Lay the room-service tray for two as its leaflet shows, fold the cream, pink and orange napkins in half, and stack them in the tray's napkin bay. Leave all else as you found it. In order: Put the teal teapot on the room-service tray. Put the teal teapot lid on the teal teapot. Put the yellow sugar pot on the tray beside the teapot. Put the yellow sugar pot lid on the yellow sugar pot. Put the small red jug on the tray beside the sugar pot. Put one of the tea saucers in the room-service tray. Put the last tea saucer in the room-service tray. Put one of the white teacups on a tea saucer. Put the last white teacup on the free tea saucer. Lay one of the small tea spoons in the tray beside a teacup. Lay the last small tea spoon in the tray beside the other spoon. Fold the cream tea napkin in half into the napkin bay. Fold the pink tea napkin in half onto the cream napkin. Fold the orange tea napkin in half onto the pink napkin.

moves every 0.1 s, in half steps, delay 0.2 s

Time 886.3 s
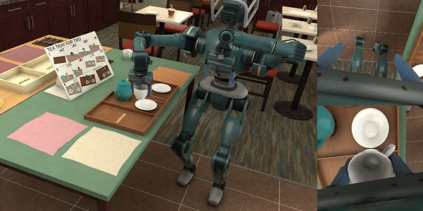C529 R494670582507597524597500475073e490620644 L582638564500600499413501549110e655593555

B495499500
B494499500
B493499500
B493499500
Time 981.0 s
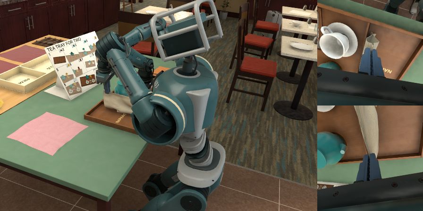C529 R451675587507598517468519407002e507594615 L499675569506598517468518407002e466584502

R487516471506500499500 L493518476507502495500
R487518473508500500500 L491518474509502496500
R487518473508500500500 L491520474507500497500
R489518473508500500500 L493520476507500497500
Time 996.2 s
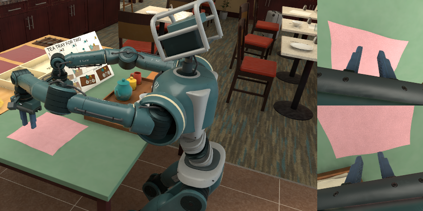C529 R403680553500600500408500539033e477618568 L383680506500600500408500539034e435612453

R501562504 L502562500
R501556504 L502554500
R499542504 L502540500
R500526502 L500528500500502498500
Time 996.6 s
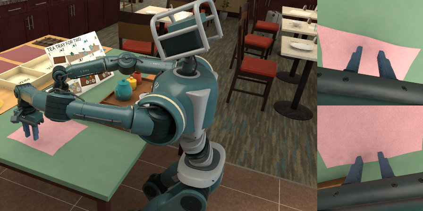C529 R404695554500600501408500540033e476625570 L383694506500600500408500540034e434619454

R500512500
L502504500500500500500
hold
hold
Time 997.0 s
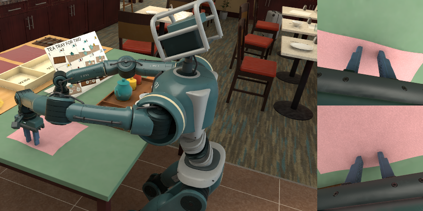C529 R403700555500600501408500540033e476630569 L384699506501600500409501540034e433623455

hold
R500502500 L500502500
R500504500 L500504500
R500506500 L500506500
R500508500 L500508500
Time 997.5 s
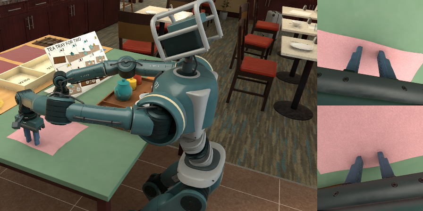C529 R403700555500600501408500540033e476630569 L384700506501600500408501540034e433623455

hold
L500510500
hold
L500508500
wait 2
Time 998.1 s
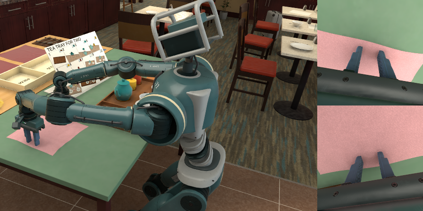C529 R404700555500600501408500540033e476630568 L384700506500600500408500540034e433623455

hold
hold
hold
R500508500500500500496 L500508500500500500495
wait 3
R498506502500500500494 L498508502502500498494
hold
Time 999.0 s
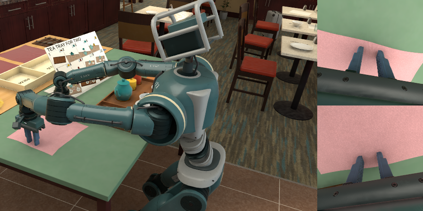C529 R404700555500600500408500540029e476630569 L384700506500600499408500540029e433623455

R498508500500500500495 L500508500500500500495
hold
R498508500500500500494 L498508500500500500495
hold
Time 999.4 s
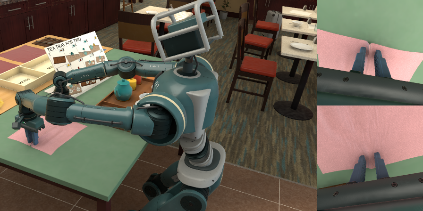C529 R404700555500600500408500540019e476630568 L384700506500600500408500540019e433623455

R500508502500500500496 L498510500500500500495
hold
R498508502500500500497 L500508500
hold
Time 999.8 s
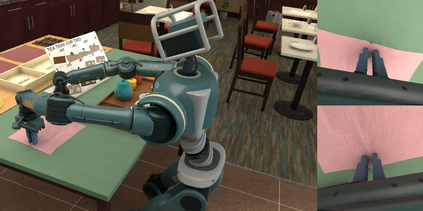C529 R404700555500600500408500540011e476630568 L384700506500600500408500540010e433623455

R500508502500500500497 L498508500500500498497
hold
R498508502 L498510500500500500495
hold
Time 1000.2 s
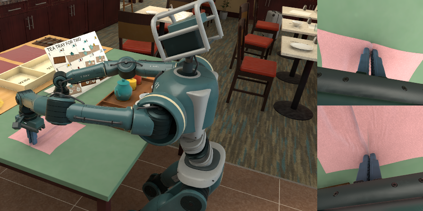C529 R404700555500600500408500540002e476630569 L384700506500600500408500540005e433623455

L498508500
hold
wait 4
R498500502 L500502500
R500490500 L500492500
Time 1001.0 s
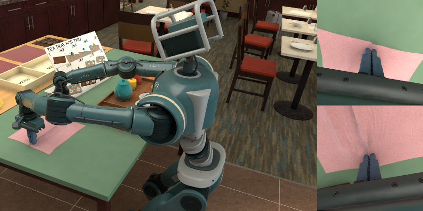C529 R404700555500600500408500540002e476630568 L384700506500600500408500540002e433623455

R500472500 L500474500
R502456498 L502454500
R502442498 L502442498
R502436498 L502436498
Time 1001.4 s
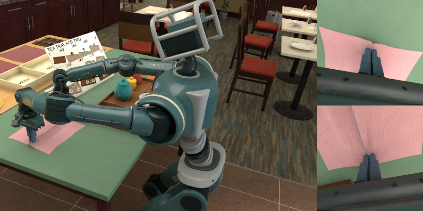C529 R404696555500600500408500540002e476628570 L384696506500600500408500540002e433622454

R502432498 L504432499
R504430499 L504430499
R508430502 L506430501
R509432504 L512432502
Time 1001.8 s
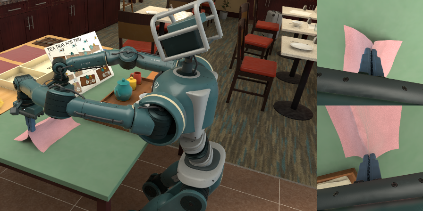C529 R404680554500600500408500540002e477617572 L385680506500600500408500540002e435614451

R515444509500494498500e512472523 L525442505500494500500
R517454516500488498500e515472529 L539456508500488500500
R518468522500480500500 L553468511498480498500
R518478524500474500500 L561478510498474498500e514468480
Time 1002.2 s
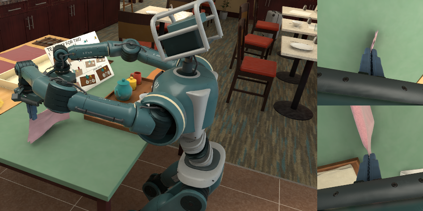C529 R407667556500600501407500536002e479609576 L390667507500600500407500536002e437607449

R517486526500474500500 L565486513500474498500
R521490527500474500500 L568490516500474498500
R522492525500474500500 L568492518500474500500
R522492525500476498500 L568492518500474500500
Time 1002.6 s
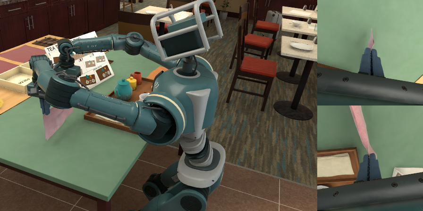C529 R411663562500600501401500517002e483605585 L404663510501600500401501517002e439601445

R522492523500476498500 L567492520500476498500
R522492521500476500500 L565492521500476498500
R522492521500476500500 L567494522500474500500
R520492520500476500500 L567492522500474500500
